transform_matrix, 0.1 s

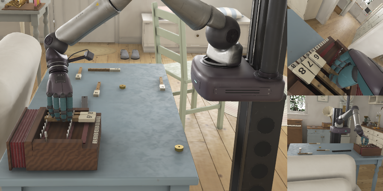R 570 188 881, -3 6 -100, -18 98 7, 9, tips 15 34 124, 21 60 126, 4 57 125, -12 54 122, -27 55 109. Base. Camera 398 1418 1431, -5 -93 -36, -100 4 2
matrix: -0.982 -0.185 -0.029 0.570 -0.186 0.980 0.064 0.188 0.017 0.068 -0.998 0.881; gripper: 0.009; thumb: 0.015 0.034 0.124; index: 0.021 0.060 0.126; middle: 0.004 0.057 0.125; ring: -0.012 0.054 0.122; little: -0.027 0.055 0.109
base: 0.000 0.000 0.000

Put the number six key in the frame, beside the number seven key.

matrix: -0.983 -0.180 -0.030 0.570 -0.182 0.981 0.063 0.186 0.018 0.068 -0.998 0.895; gripper: 0.015; thumb: 0.015 0.030 0.124; index: 0.021 0.063 0.126; middle: 0.004 0.062 0.125; ring: -0.012 0.058 0.122; little: -0.027 0.060 0.109
